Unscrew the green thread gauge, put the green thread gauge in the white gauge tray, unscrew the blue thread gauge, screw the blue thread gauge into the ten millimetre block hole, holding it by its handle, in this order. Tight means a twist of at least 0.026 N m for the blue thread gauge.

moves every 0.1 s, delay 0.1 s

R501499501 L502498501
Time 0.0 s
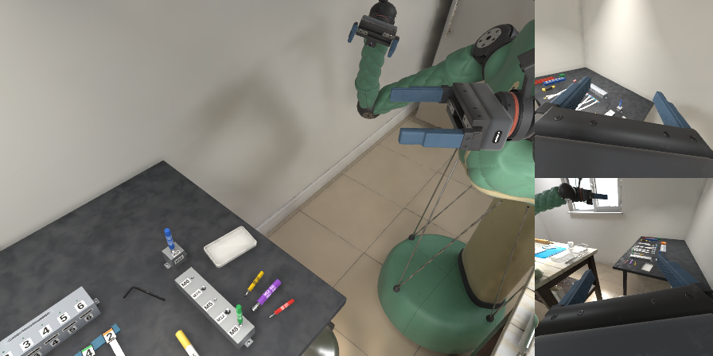C542 R573607507464507407408478534110e615716607 L545570364401507516516506599110e706593293

Le493506497
Le488516493
Le485522491
Le484522492
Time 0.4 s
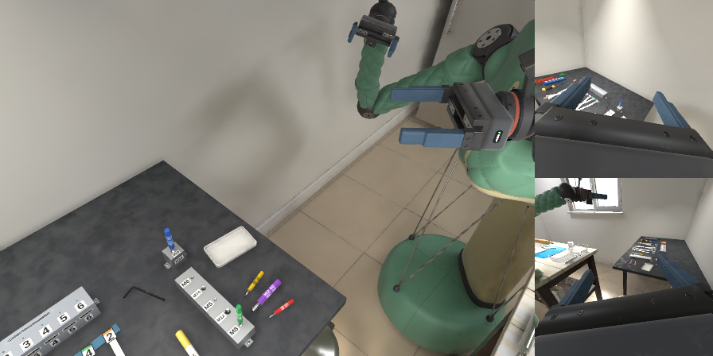C542 R573607507464507407408478534110e615716607 L545570364401507516516506599110e704596292

R502499501 L501499501e484521493
Le483521493
Le484519494
Le484518495
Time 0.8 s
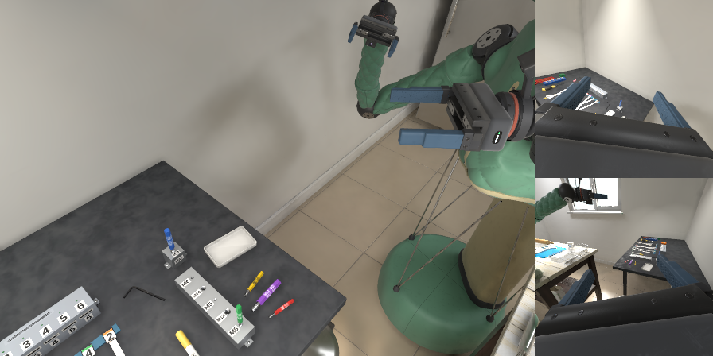C542 R573607507464507407408478534110e614716607 L545570364401507516516506599110e699606289

Le486518495
Le485519495
Le485517496
Le485515497
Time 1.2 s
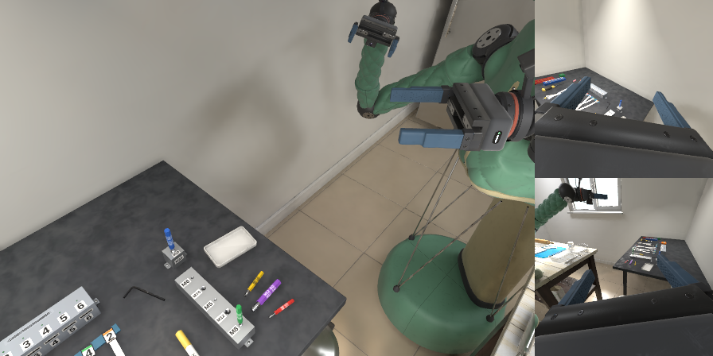C542 R573607507464507407408478534110e615716607 L545570364401507516516506599110e695613288

Le487514497
Le488514497
Le487513498
Le486513498
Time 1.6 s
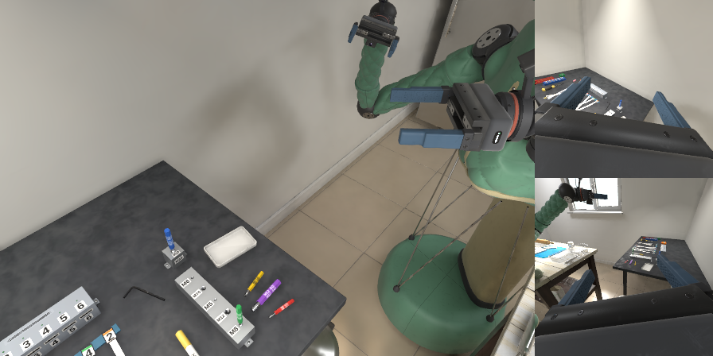C542 R573607507464507407408478534110e615716607 L545571364401507516516506599110e690620287

Le487512498
Re499501499 Le489511499
hold
hold
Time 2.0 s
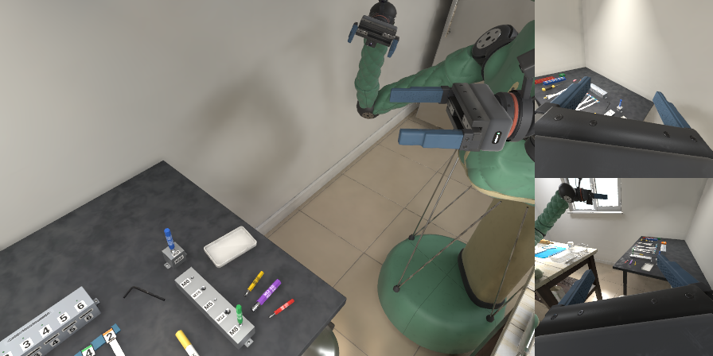C542 R573607507464507407408478534110e614716607 L545570364401507516516506599110e686626286

hold
hold
hold
L499502501500500498460
L496507500500499495460e490500500
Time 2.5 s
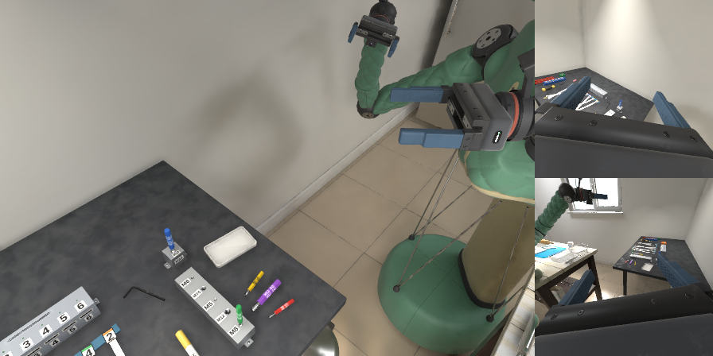C542 R573607507464507407408478534110e614716607 L545571364401507515516506599110e686626286

L491515498499498490460
L486523497499497486460
L481533495499495481460
L477540494498494476460
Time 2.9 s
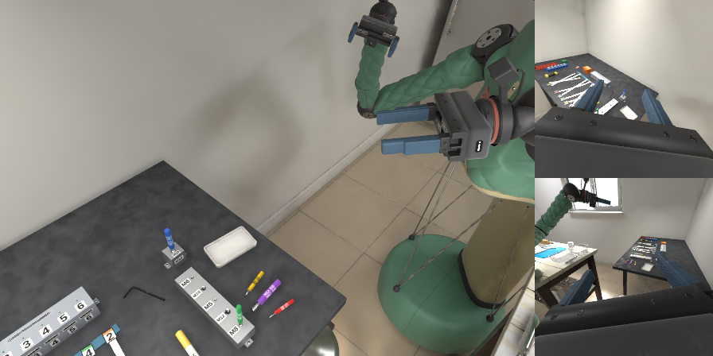C542 R573607507464507407408478534110e615716607 L540579362404524512513505599058e681624286

L474546492498492473477
L472550491497491472500
L471552490497490473500
L472551489497489475500
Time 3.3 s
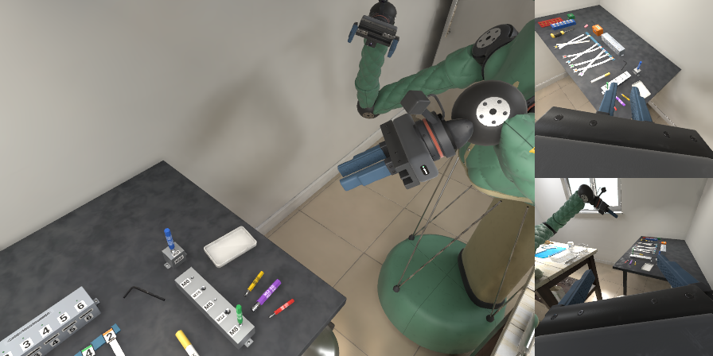C542 R573607507464507407408478534110e615716607 L527601358420560500504505600024e663620286

L473550488497489478500
L472549488497490481500
L471549487498491485500
L470548487500491489500
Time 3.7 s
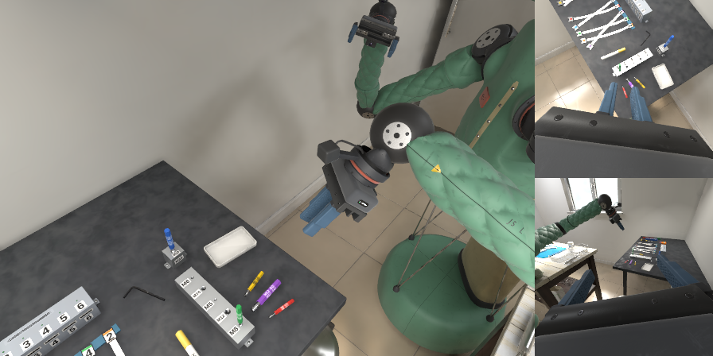C542 R573607507464507407408478534110e615716607 L514623353443581487491510599024e642621289

Re500501499 L469548486502492489500e468505509
L469546487504493487500
L469542488507494484500
L472538491508495482500
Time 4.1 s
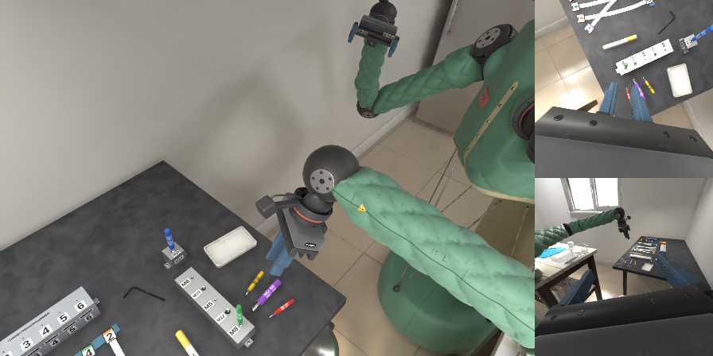C542 R573607507464507407408478534110e615716608 L500645347462591485482508598024e629624293

L475531493508496482500
L479525494508496483500
L485518496507497486500
L489512497505497489500
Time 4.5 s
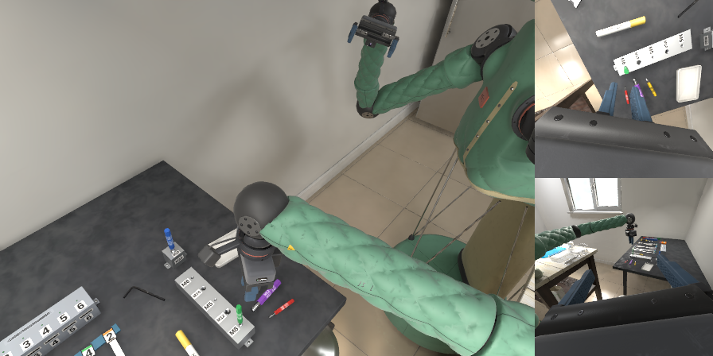C542 R572607507464507407408478534110e615716608 L489659344489599496477502597024e613627300

L492507498503498492500
L496503500502499495500
L499500501
hold
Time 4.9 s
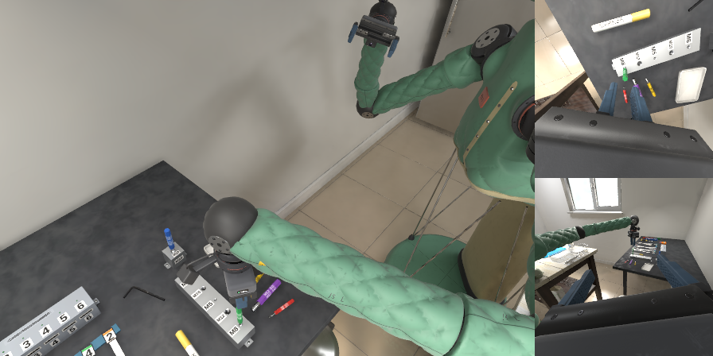C542 R573607507464507407408478534110e615715608 L486662343500600500475500597024e605629304

hold
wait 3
L502496501
hold
hold
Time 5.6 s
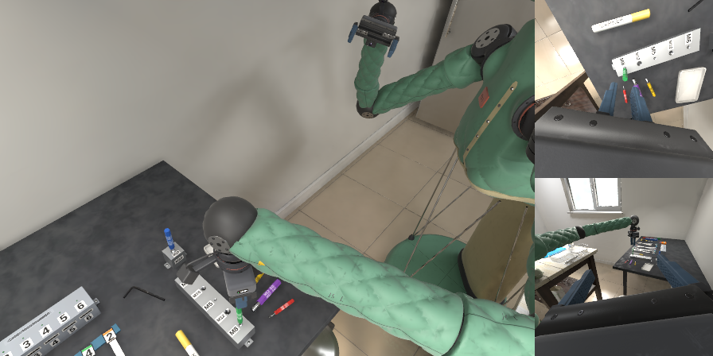C542 R573607507464507407408478534110e615716608 L486662343500600500475500597024e605629304

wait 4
L500501501
L500506501
L499512501
L498517501500499500500
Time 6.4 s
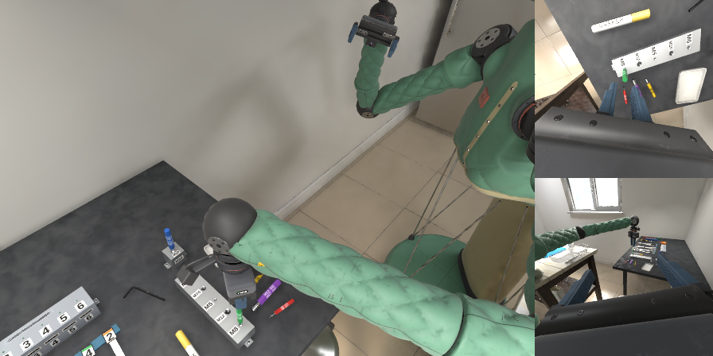C542 R573607507464507407408478534110e615716608 L485664343500600500475500597024e605629304

L499519501
L500519501e495504503
L501516501
L502513501
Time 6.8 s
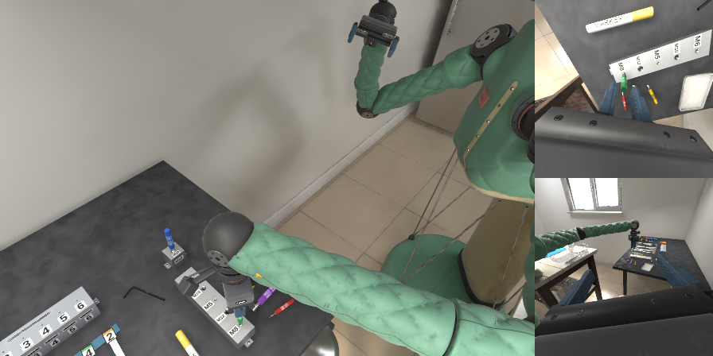C542 R573607507464507407408478534110e615715608 L484671343500600500474500597024e605631304

L502508501500499500500
L501504501
hold
L501499501
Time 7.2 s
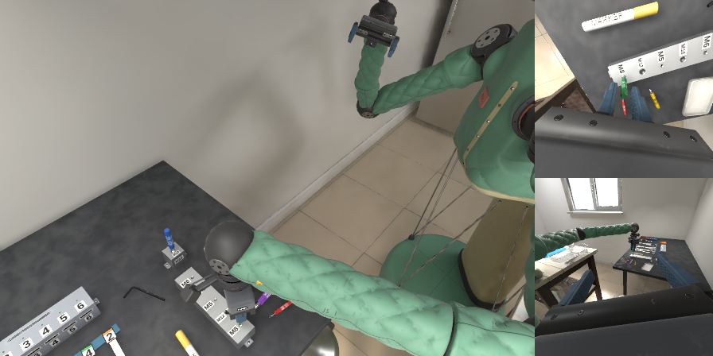C542 R573607507464507407408478534110e615715608 L485677343500600500473500596024e605632304

hold
hold
L501498501500500500484
hold
hold
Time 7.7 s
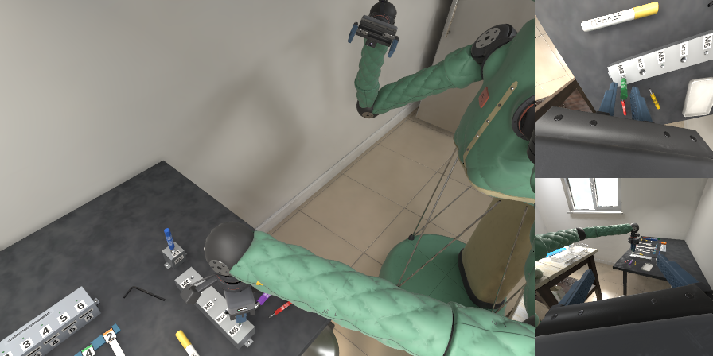C542 R573607507464507407408478534110e615716608 L485677343500600500473500596024e605632304

hold
L501497501500488501500
L501497501499465501497
L501497501499450500506
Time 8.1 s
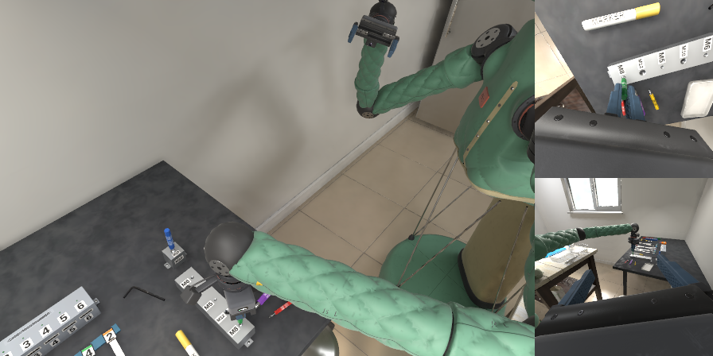C542 R573607507464507407408478534110e615716608 L485677343500600500466500594009e605632304

L501497501500445500500e493502504
L501497501500445500500
L501497501500445500500
L501497501500446500500e495500503
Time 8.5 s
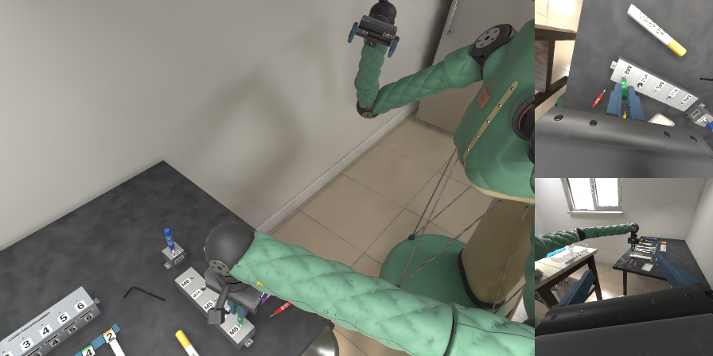C542 R573607507464507407408478534110e615715608 L485677343500600500414500551009e605633304

L501497501500445500500
L501497501500445500500
L501497501500444500500
L501497501500444500500
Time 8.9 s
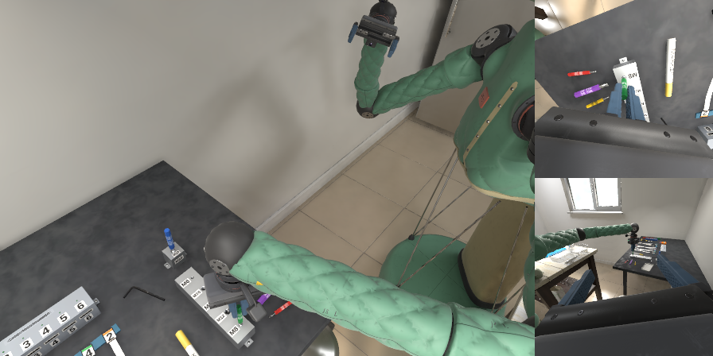C542 R573607507464507407408478534110e615716608 L484677343500600500408500462009e605633304

L502497501500444500500e495501503
L502497501500444500500
L501497501500444500500
L501497501500444500500
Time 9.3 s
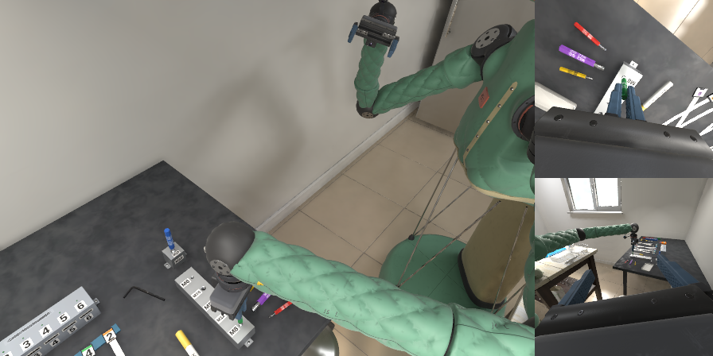C542 R573607507464507407408478534110e615716608 L485677343500600500467500406009e605633304

L501497501500444500500e493502504
L501497501500445500500
L502497501500444500500
L502497501500445500500e495500503
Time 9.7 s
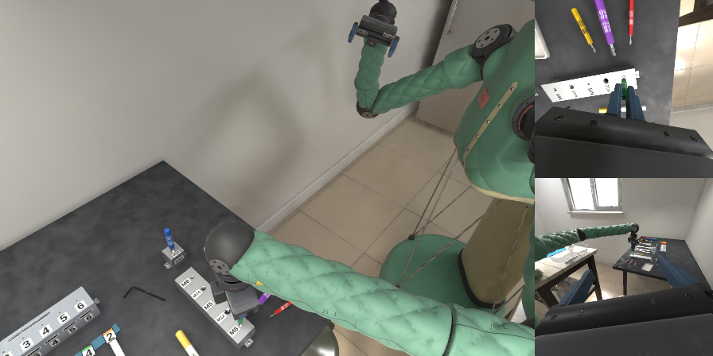C542 R573607507464507407408478534110e615716608 L484677343500600500549500413009e605633304

L501497501500444500500
L501497501500444500500
L501497501500444500500
L501497501500445500500
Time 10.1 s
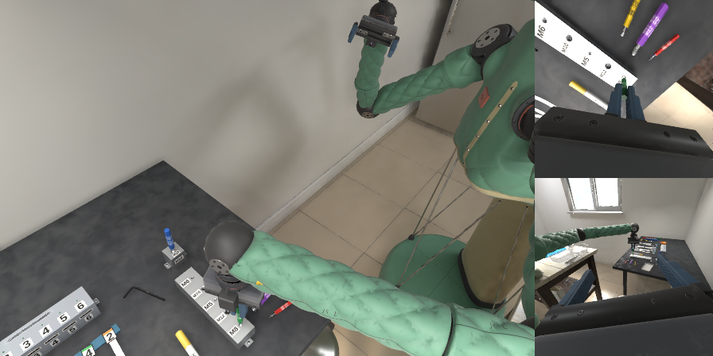C542 R573607507464507407408478534110e615716608 L485677343500600500598500478009e605633304

L501497501500444500500e493501504
L501497501500449501500
L501497501500455501500
L501497501500468500500
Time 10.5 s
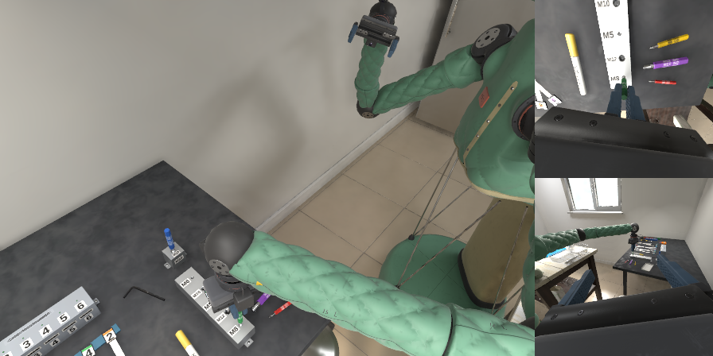C542 R573607507464507407408478534110e615715608 L485677343500600500588500547009e605634304

L501497501500485500500
hold
hold
hold
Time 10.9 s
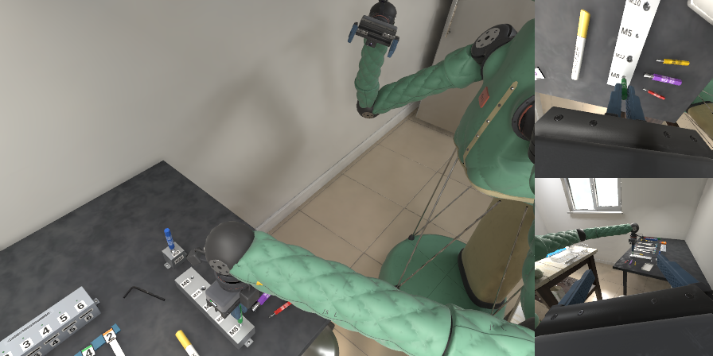C542 R573607507464507407408478534110e615716608 L485677343500600500564500577009e605634304

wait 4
L501497501500500500511
hold
hold
hold
L501498501500512500500
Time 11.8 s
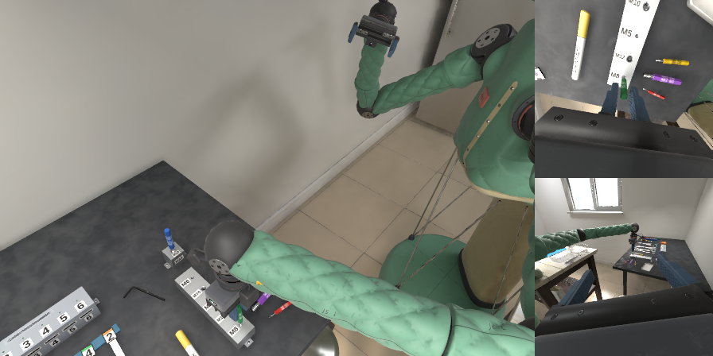C542 R573607507464507407408478534110e615715608 L484677343500600500564500577020e605634304

L501498501500534500500
L501498501500550500500e495499503
L502498501500556500500
L502497501500557500500
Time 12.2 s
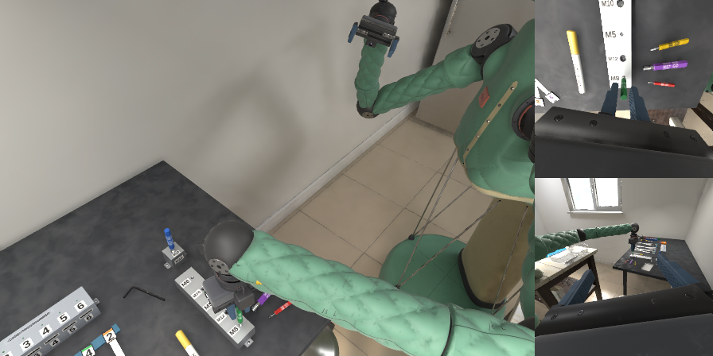C542 R573607507464507407408478534110e615716608 L484677343500600500590500543020e605634304

L501498501500555500500
L501498501500556500500e495500503
L501498501500556500500
L501497501500556500500
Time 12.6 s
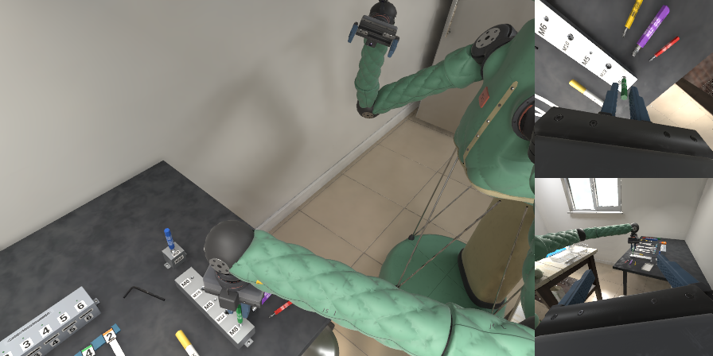C542 R573607507464507407408478534110e615716608 L485677344500600500592500461020e605633304

L501498501500555500500
L501498500500556500500e495500503
L502498500500556500500
L502497501500555500500
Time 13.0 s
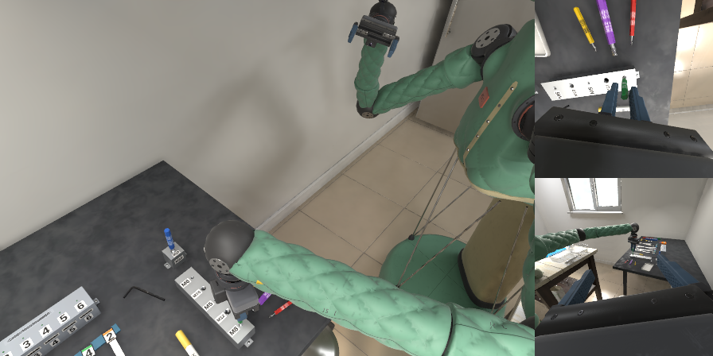C542 R573607507464507407408478534110e615716608 L484677343500600500532500405020e605633304

L501498501500556500500
L501498501500556500500e495499503
L501498501500555500500
L501497501500555500500
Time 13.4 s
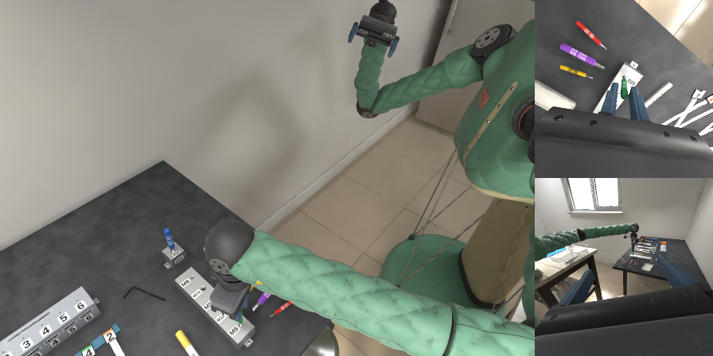C542 R573607507464507407408478534110e615716608 L485677343500600500450500413020e605633304

L501498501500556500500
L501498500500555500500e495499503
L501498500500555501500
L501497501500555501500
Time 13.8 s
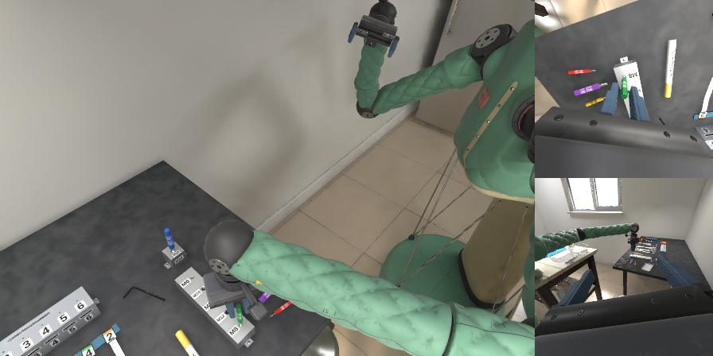C542 R573607507464507407408478534110e615716608 L485677343501600500402501479020e605632304

L502499501499557500500
L501498501500556500500
L501498501500556500500e495500503
L501498501500547500500
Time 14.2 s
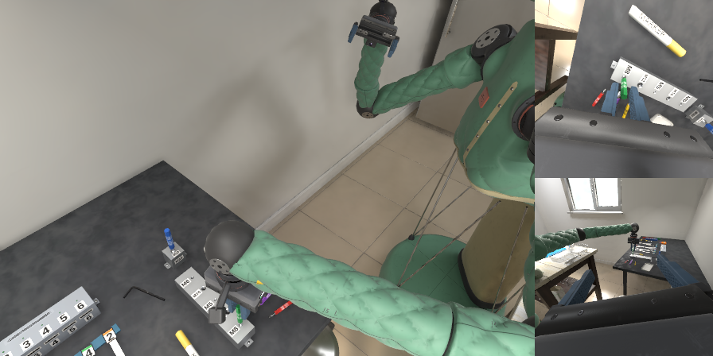C542 R573607507464507407408478534110e615716608 L485677343500600500419500558020e605633304

L501497501500535500500
L501498501500521500500
L501498501500512501500
L501498501500506501500
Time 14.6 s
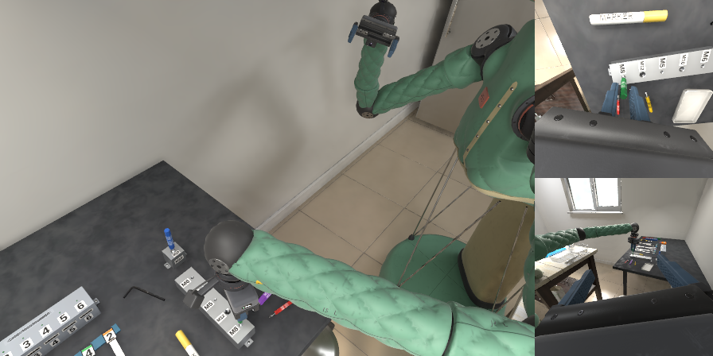C542 R573607507464507407408478534110e614716608 L485677343500600500458500591020e605632304

hold
hold
L501498501500500500488
hold
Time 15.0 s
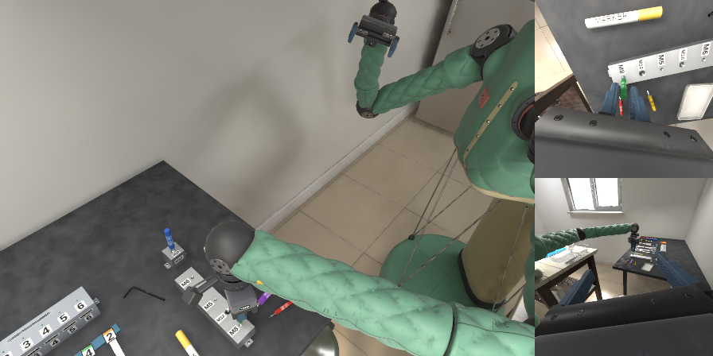C542 R573607507464507407408478534110e614716608 L484677343500600500466500594020e605632304

hold
hold
L502497501500496500500
L502497501500477500497
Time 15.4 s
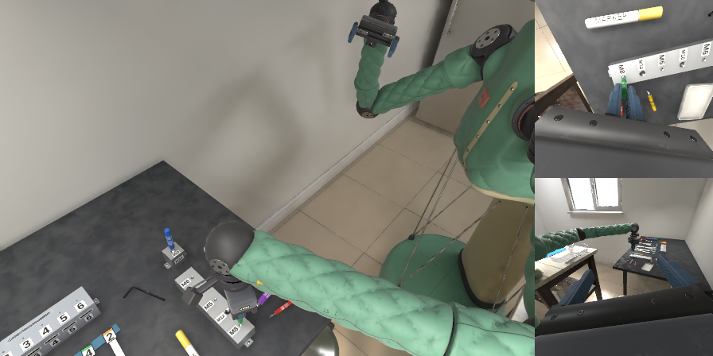C542 R573607507464507407408478534110e614716608 L484677343500600500465500594009e605632304

L501497501500456500500e493501504
L501497501500445500500
L501497501500445500500
L501497501500444500500e493502504
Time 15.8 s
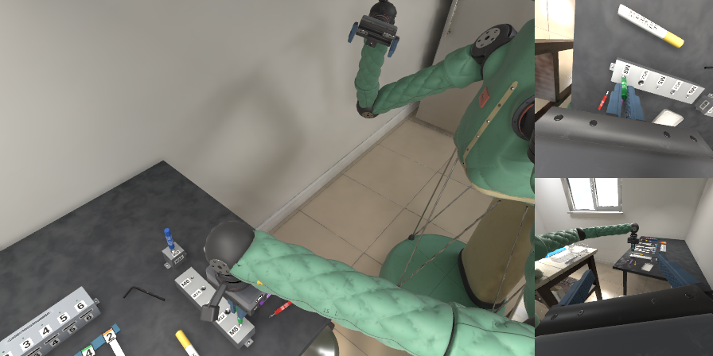C542 R573607507464507407408478534110e615715608 L485677343500600500416500554009e605632304

L501497501500444500500
L501497501500445500500
L501497501500444500500
L501497501500444500500e493502504
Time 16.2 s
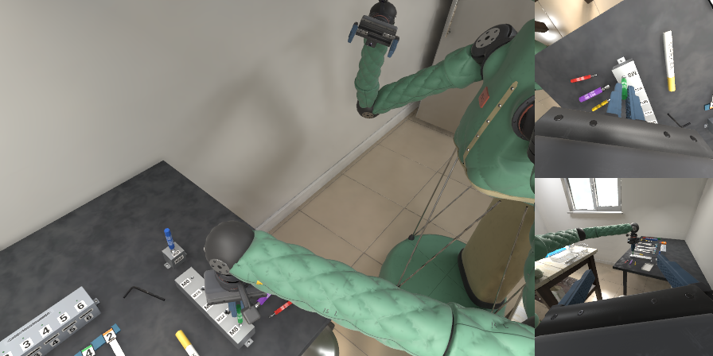C542 R573607507464507407408478534110e615716608 L484677343500600500404500474009e605633304

L501497501500444500500
L501497501500444500500
L501497501500443500500e495500503
L501497501500445500500
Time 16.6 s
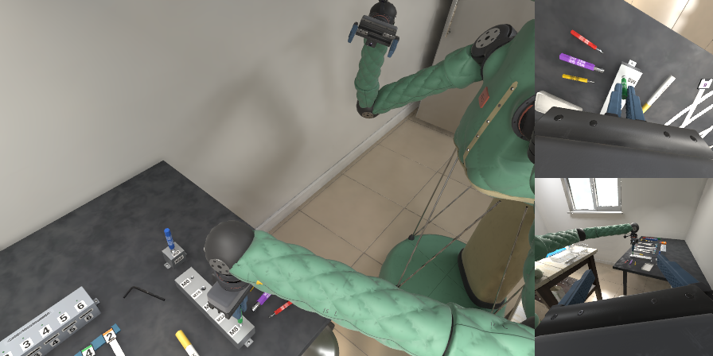C542 R573607507464507407408478534110e615716608 L485677343500600500455500411009e605633304

L501497501500444500500
L501497501500445500500
L501497501500444500500
L501497501500444500500e493501504
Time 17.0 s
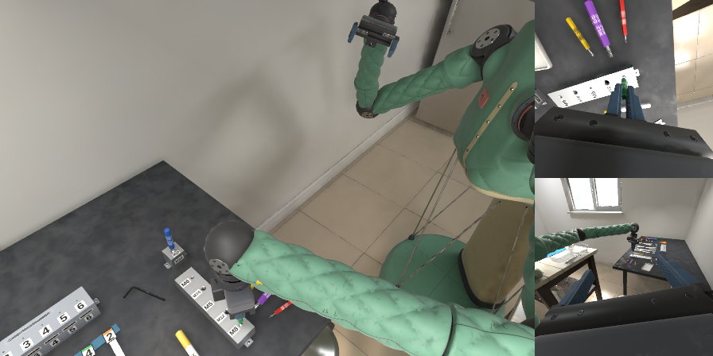C542 R573607507464507407408478534110e614716608 L485677343500600500536500407009e605633304

L501497501500443500500
L501497501500444500500
L501497501500444500500
L501497501500444500500e493501504
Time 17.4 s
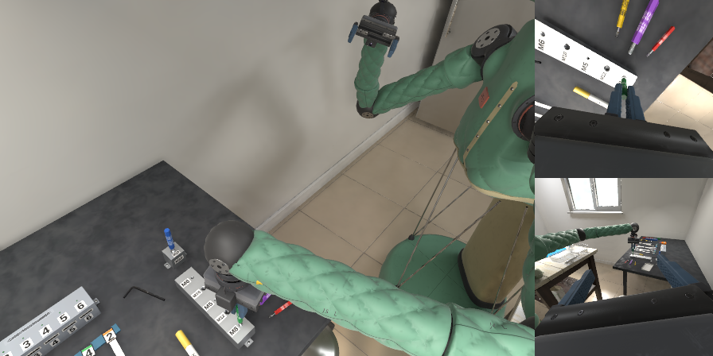C542 R573607507464507407408478534110e615716608 L485677343500600500589500455009e605634304

L501497501500444500500
L501497501500444501500
L501497501500446500500
L501497501500456500500
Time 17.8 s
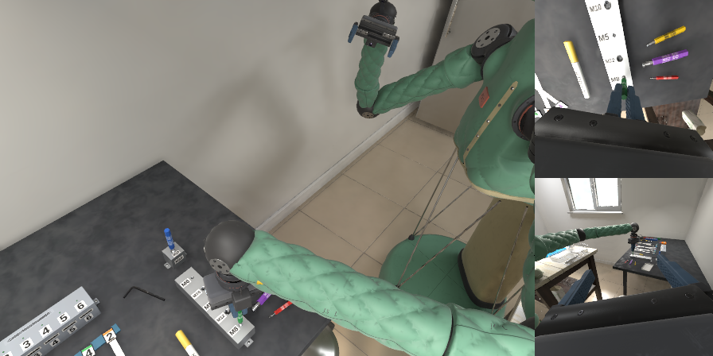C542 R573607507464507407408478534110e615716608 L485677343500600500589500546009e605634304

L501497501500467500500e495500503
L501497501500482500500
hold
hold
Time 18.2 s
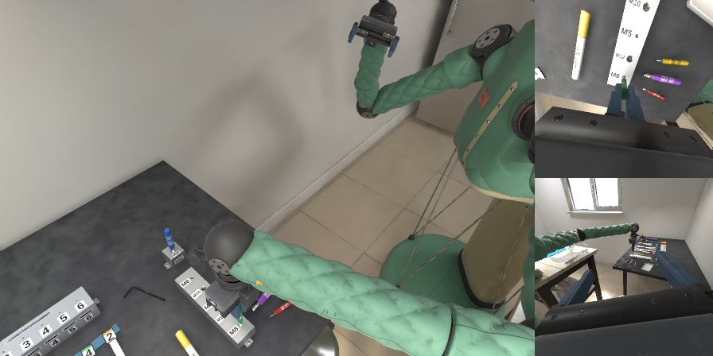C542 R573607507464507407408478534110e615716608 L484677343500600500564500577009e605634304

L501497501500500500511
hold
hold
L502498501
L502499501500504500500
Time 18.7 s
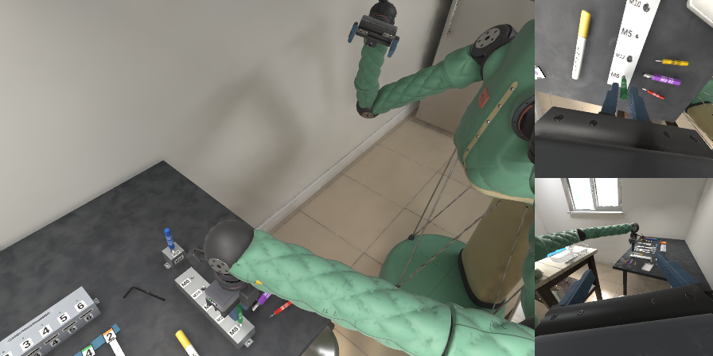C542 R573607507464507407408478534110e615716608 L484676343500600500564500577020e605634304

L501498501500524501500
L501498501500545501500
L502498501500553500500
L501498501500556500500e493501504
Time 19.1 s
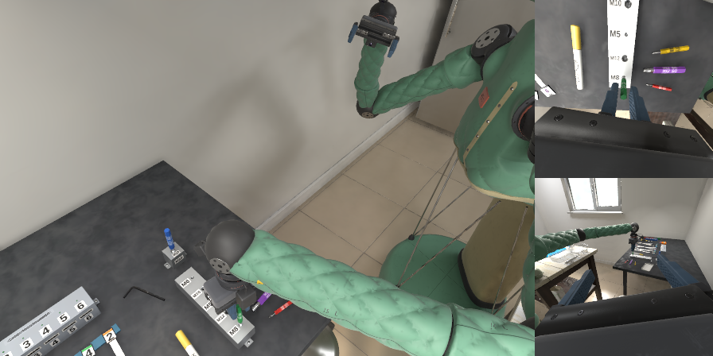C542 R573607507464507407408478534110e615716608 L484677344500600500586500551020e605634304

L501498501500555500500
L501498500499555500500
L501498500499556500500e495499503
L501498501500557500500
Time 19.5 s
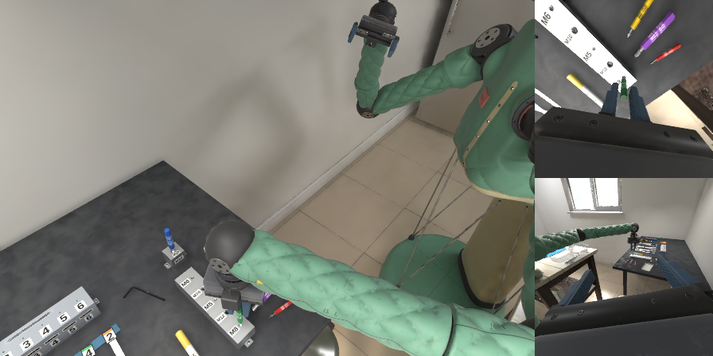C542 R573607507464507407408478534110e615716608 L485677343500600500596500472020e605634304

L502497501500557500500
L502498501500555500500
L501498501500556500500
L501498501500556500500e492498504
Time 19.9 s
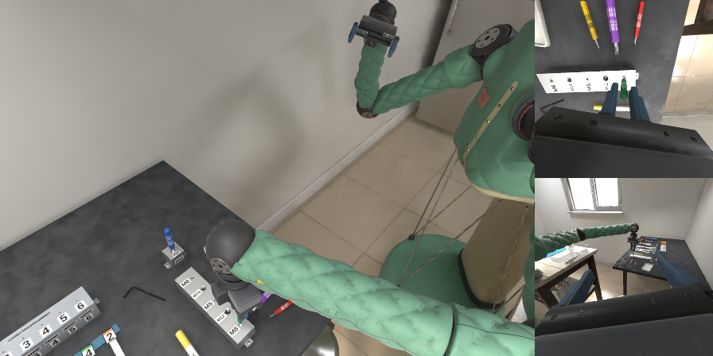C542 R573607507464507407408478534110e615716608 L485677343500600500543500409020e605633304

L501498501500556500500
L501497500500556500500
L501498501499557500500
L501498501499555500500
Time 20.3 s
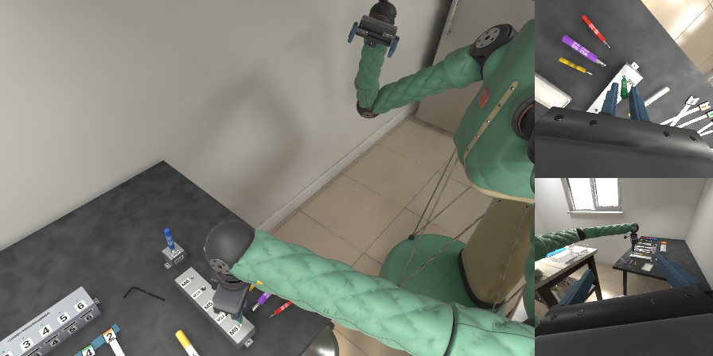C542 R573607507464507407408478534110e615716608 L485677343500600500461500408020e605633304

L501498501500556500500e495500503
L501498501500555500500
L501497501500555500500
L501497501500555500500
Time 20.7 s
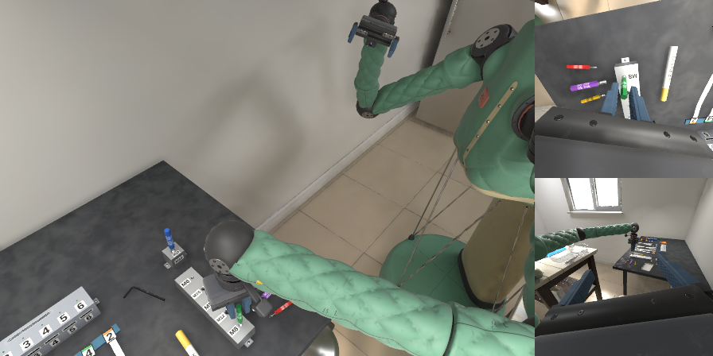C542 R573607507464507407408478534110e614716608 L485677343500600500405500468020e605632304

L502498500500555500500e495500503
L502499501500556500500
L501498501500555500500
L501498501500553501500
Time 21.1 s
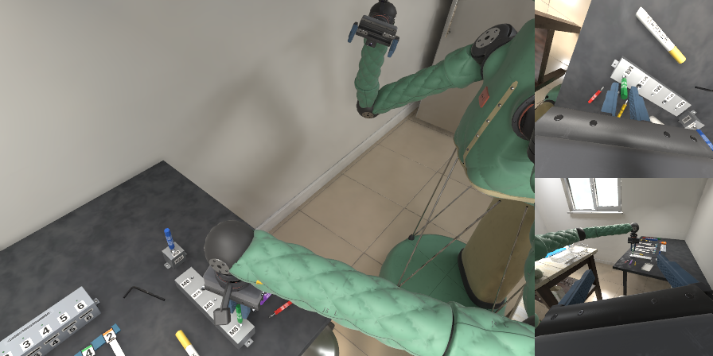C542 R573607507464507407408478534110e615715608 L485677343500600500413500549020e605632304

L501498501500542501500e494500503
L501498501500527500500
L501497501500516500500
L501497501500509500500
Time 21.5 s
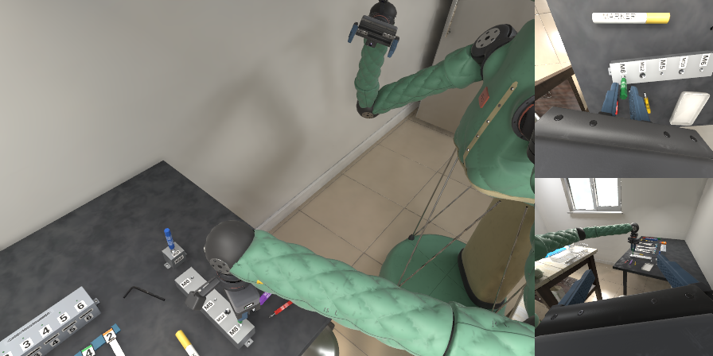C542 R573607507464507407408478534110e615716608 L485677344500600500457500590020e605632304

L501498500500504500500
hold
hold
L502497501500500500488
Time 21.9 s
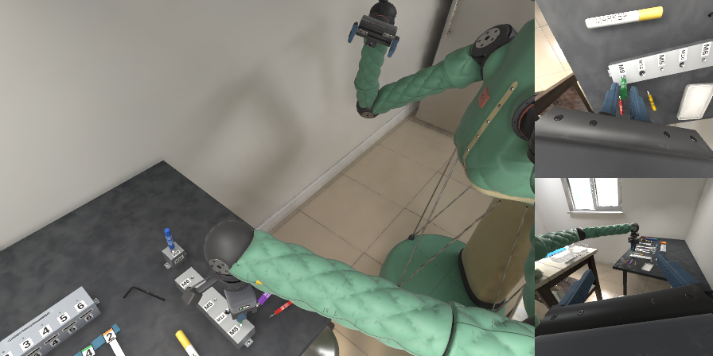C542 R573607507464507407408478534110e615716608 L484677343500600500465500594020e605632304

hold
L501498501
hold
L501498501500496501500
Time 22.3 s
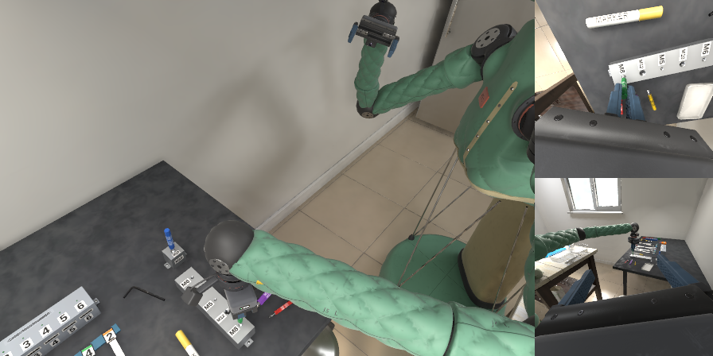C542 R573607507464507407408478534110e615716608 L485677343500600500465500594009e605632304

L501498501500477501500
L501498501500456500500
L501498501500447500500e492499504
L501498501499444500500
